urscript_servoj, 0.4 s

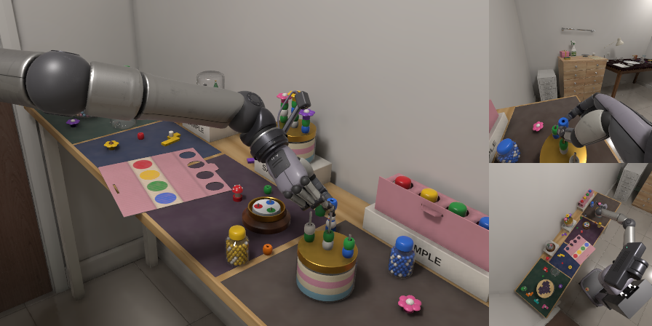R joints 100 54 58 70 44 71 -18, 623 -483 168, 68 -28 -68, -38 -93 0, 4, tips 13 28 104, 13 52 105, 6 38 53, -8 36 47. Torso joints 799. Base. Camera 257 -1094 609, 30 83 -47, 94 -34 1
servoj([1.7526, 0.9377, 1.0146, 1.2190, 0.7639, 1.2464, -0.3068])
rq_move(241)
set_thumb([0.013, 0.028, 0.104])
set_index([0.013, 0.052, 0.105])
set_middle([0.006, 0.038, 0.053])
set_ring([-0.008, 0.036, 0.047])
set_torso([0.799])
set_base([0.000, 0.000, 0.0000])

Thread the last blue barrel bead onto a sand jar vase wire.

servoj([1.6912, 0.9109, 1.0008, 1.1799, 0.7521, 1.2041, -0.2543])
rq_move(255)
set_thumb([0.014, 0.042, 0.100])
set_index([0.015, 0.039, 0.101])
set_base([0.000, 0.000, -0.0001])
